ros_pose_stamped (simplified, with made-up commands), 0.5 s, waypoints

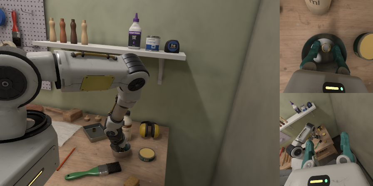R 362 -57 647, 29 89 -34, 93 -34 -12, 72. L 212 598 22, 17 47 -87, 94 -34 0, 32. Camera 338 -107 552, -8 95 -31, 99 11 8
right_pose: {position: {x: 0.3615, y: -0.0575, z: 0.6474}, orientation: {x: -0.692, y: -0.440, z: -0.440, w: 0.367}}
right_gripper: {position: 0.0720}
left_pose: {position: {x: 0.2124, y: 0.5977, z: 0.0225}, orientation: {x: -0.792, y: -0.554, z: -0.210, w: 0.148}}
left_gripper: {position: 0.0315}

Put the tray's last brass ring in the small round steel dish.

right_pose: {position: {x: 0.3615, y: -0.0573, z: 0.6474}, orientation: {x: -0.691, y: -0.440, z: -0.441, w: 0.367}}
left_pose: {position: {x: 0.2118, y: 0.5974, z: 0.0354}, orientation: {x: -0.787, y: -0.561, z: -0.208, w: 0.150}}
